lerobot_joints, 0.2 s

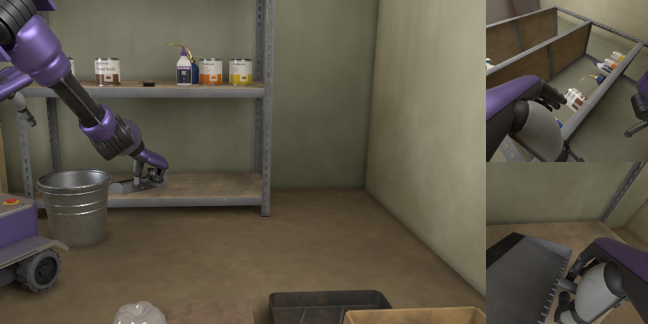R joints 68 5 -50 59 2 -59 75, 1030 -89 119, 8 19 -98, 92 -40 0, 7, tips 29 59 195, 31 105 197, 11 79 109, -18 75 98, -40 73 89. L joints 1 0 -43 143 -69 -35 23, 635 93 560, 86 13 -50, -51 27 -82, 168, tips 26 19 216, 37 -183 218, 7 -183 219, -22 -184 213, -49 -181 180. Torso joints 20. Camera -683 -1417 774, 87 42 -24, 44 -90 1
{"right_j1.pos": 67.6, "right_j2.pos": 5.4, "right_j3.pos": -50.3, "right_j4.pos": 58.9, "right_j5.pos": 1.5, "right_j6.pos": -59.5, "right_j7.pos": 75.1, "right_grip.pos": 4, "right_thumb_x.pos": 29.3, "right_thumb_y.pos": 58.9, "right_thumb_z.pos": 194.9, "right_index_x.pos": 31.4, "right_index_y.pos": 105.0, "right_index_z.pos": 197.1, "right_middle_x.pos": 11.4, "right_middle_y.pos": 78.5, "right_middle_z.pos": 109.3, "right_ring_x.pos": -17.6, "right_ring_y.pos": 75.4, "right_ring_z.pos": 97.8, "right_little_x.pos": -39.5, "right_little_y.pos": 73.3, "right_little_z.pos": 89.2, "left_j1.pos": 1.4, "left_j2.pos": 0.2, "left_j3.pos": -42.7, "left_j4.pos": 142.6, "left_j5.pos": -68.9, "left_j6.pos": -34.9, "left_j7.pos": 23.0, "left_grip.pos": 100, "left_thumb_x.pos": 26.4, "left_thumb_y.pos": 18.6, "left_thumb_z.pos": 216.2, "left_index_x.pos": 36.8, "left_index_y.pos": -182.5, "left_index_z.pos": 218.3, "left_middle_x.pos": 7.0, "left_middle_y.pos": -183.1, "left_middle_z.pos": 219.2, "left_ring_x.pos": -21.9, "left_ring_y.pos": -184.0, "left_ring_z.pos": 212.8, "left_little_x.pos": -49.0, "left_little_y.pos": -180.8, "left_little_z.pos": 180.0, "t1.pos": 20.3}

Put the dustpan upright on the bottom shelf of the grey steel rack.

{"right_j1.pos": 68.0, "right_j2.pos": 5.2, "right_j3.pos": -50.3, "right_j4.pos": 58.7, "right_j5.pos": 2.0, "right_j6.pos": -60.3, "right_j7.pos": 74.5, "right_grip.pos": 8, "right_thumb_x.pos": 28.7, "right_thumb_y.pos": 50.9, "right_thumb_z.pos": 195.4, "right_index_x.pos": 30.3, "right_index_y.pos": 113.6, "right_index_z.pos": 197.1, "right_middle_x.pos": 11.4, "right_middle_y.pos": 77.6, "right_middle_z.pos": 113.8, "right_ring_x.pos": -17.7, "right_ring_y.pos": 73.5, "right_ring_z.pos": 100.1, "right_little_x.pos": -38.4, "right_little_y.pos": 71.8, "right_little_z.pos": 92.2, "left_j1.pos": 1.4, "left_j2.pos": 0.2, "left_j3.pos": -42.7, "left_j4.pos": 142.6, "left_j5.pos": -68.9, "left_j6.pos": -34.9, "left_j7.pos": 22.9, "left_grip.pos": 100, "left_thumb_x.pos": 26.3, "left_thumb_y.pos": 18.5, "left_thumb_z.pos": 216.2, "left_index_x.pos": 36.8, "left_index_y.pos": -182.4, "left_index_z.pos": 218.3, "left_middle_x.pos": 7.0, "left_middle_y.pos": -183.0, "left_middle_z.pos": 219.2, "left_ring_x.pos": -21.9, "left_ring_y.pos": -184.0, "left_ring_z.pos": 212.7, "left_little_x.pos": -49.1, "left_little_y.pos": -180.8, "left_little_z.pos": 180.0, "t1.pos": 20.2}
